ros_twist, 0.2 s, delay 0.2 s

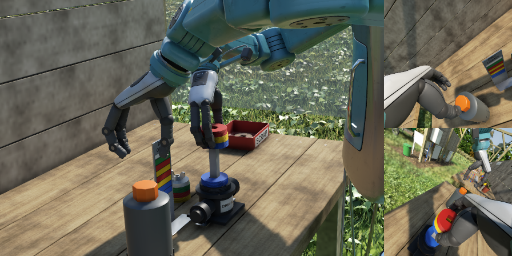R 409 3 168, -19 7 -98, 24 97 3, 49, tips 14 15 124, 22 79 125, 5 78 125. L 493 232 224, 0 0 -100, -99 14 0, 52, tips 15 -13 124, 21 -80 126, 4 -80 125. Base. Camera 264 1024 509, 17 -94 -30, -98 -17 -5

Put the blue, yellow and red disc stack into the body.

right_twist: {linear: {x: 0.002, y: -0.002, z: -0.081}, angular: {x: 0.00, y: 0.00, z: 0.00}}
right_gripper: {position: 0.034}
right_thumb: {thumb_x: 0.000, thumb_y: 0.000, thumb_z: 0.000}
right_index: {index_x: 0.000, index_y: 0.000, index_z: 0.000}
right_middle: {middle_x: 0.000, middle_y: 0.000, middle_z: 0.000}
left_twist: {linear: {x: 0.000, y: 0.000, z: 0.000}, angular: {x: 0.00, y: 0.00, z: 0.00}}
left_gripper: {position: 0.052}
left_thumb: {thumb_x: 0.000, thumb_y: 0.000, thumb_z: 0.000}
left_index: {index_x: 0.000, index_y: 0.000, index_z: 0.000}
left_middle: {middle_x: 0.000, middle_y: 0.000, middle_z: 0.000}
cmd_vel: {linear: {x: 0.000, y: 0.000}, angular: {z: 0.00}}
